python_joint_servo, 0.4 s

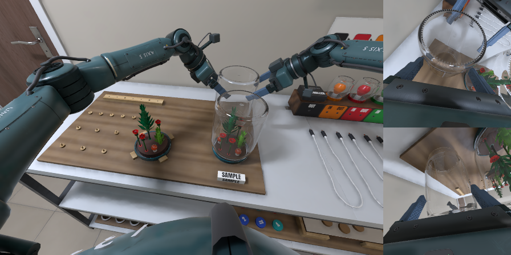R joints 105 28 -122 59 -24 51 -68, 643 -116 988, 21 66 -72, -96 29 -1, 110. L joints 86 19 -81 59 -72 57 -38, 641 -2 990, 24 -65 -72, -95 -33 -1, 110. Torso joints 364. Base. Head 10 45. Camera 109 14 1295, 70 12 -70, 17 -99 0
right.servo_j([1.831, 0.488, -2.137, 1.034, -0.411, 0.894, -1.191])
right.gripper.move(0.110)
left.servo_j([1.496, 0.328, -1.420, 1.029, -1.261, 0.994, -0.668])
left.gripper.move(0.110)
torso.move(0.364)
base.move(0.000, 0.000, 0.000)
head.move(0.168, 0.778)

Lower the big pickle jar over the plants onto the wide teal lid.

right.servo_j([1.869, 0.471, -2.126, 1.052, -0.407, 0.896, -1.150])
left.servo_j([1.529, 0.318, -1.411, 1.040, -1.254, 1.005, -0.638])
